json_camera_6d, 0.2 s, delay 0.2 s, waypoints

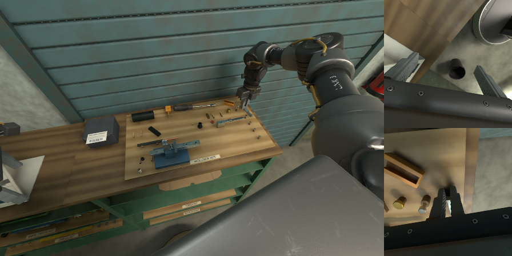R 279 -118 847, 1 64 77, 92 -30 25, 10. L -460 138 412, 0 64 77, 64 58 -50, 110. Base. Head -27 50. Camera 595, 0 -64 -76
{"right": {"position": [0.279, -0.118, 0.847], "rotation": [-0.391, -0.705, 0.592, 0.920, -0.304, 0.246], "gripper": 0.010}, "left": {"position": [-0.460, 0.138, 0.412], "rotation": [0.766, -0.493, 0.411, 0.642, 0.585, -0.496], "gripper": 0.110}, "base": [0.000, 0.000, 0.000], "head": [-0.469, 0.871]}

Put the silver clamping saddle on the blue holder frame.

{"right": {"position": [0.280, -0.121, 0.843], "rotation": [-0.391, -0.705, 0.592, 0.921, -0.304, 0.246], "gripper": 0.000}, "left": {"position": [-0.460, 0.138, 0.412], "rotation": [0.766, -0.494, 0.411, 0.642, 0.585, -0.496], "gripper": 0.110}, "base": [0.000, 0.000, 0.000], "head": [-0.468, 0.871]}
